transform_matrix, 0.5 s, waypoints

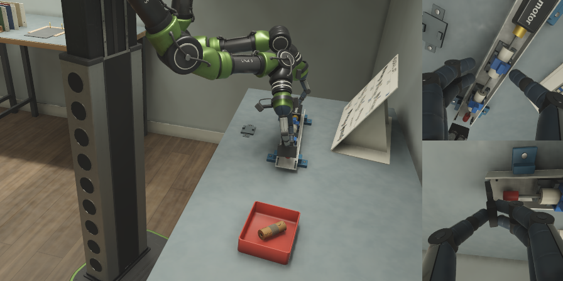R 469 148 99, 29 -8 -96, -26 95 -15, 6, tips 0 -12 144, 12 11 146, -12 11 146. L 392 384 128, 0 0 -100, 80 60 0, 44, tips 0 31 145, 12 -30 147, -12 -30 147. Base. Camera 773 -929 671, -41 78 -47, 87 49 5
right matrix: -0.924 -0.256 0.285 0.469 -0.288 0.955 -0.077 0.148 -0.253 -0.153 -0.955 0.099; gripper: 0.006; thumb: 0.000 -0.012 0.144; index: 0.012 0.011 0.146; middle: -0.012 0.011 0.146
left matrix: -0.602 0.798 0.001 0.392 0.798 0.602 0.001 0.384 0.000 0.002 -1.000 0.128; gripper: 0.044; thumb: 0.000 0.031 0.145; index: 0.012 -0.030 0.147; middle: -0.012 -0.030 0.147
base: 0.000 0.000 0.000

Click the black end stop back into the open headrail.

right matrix: -0.923 -0.254 0.289 0.472 -0.288 0.954 -0.078 0.154 -0.256 -0.156 -0.954 0.093; gripper: 0.000; thumb: 0.000 0.009 0.133; index: 0.012 -0.007 0.138; middle: -0.012 -0.005 0.139
left matrix: -0.602 0.798 0.001 0.392 0.798 0.602 0.001 0.383 0.000 0.002 -1.000 0.128; index: 0.012 -0.030 0.146; middle: -0.012 -0.030 0.146
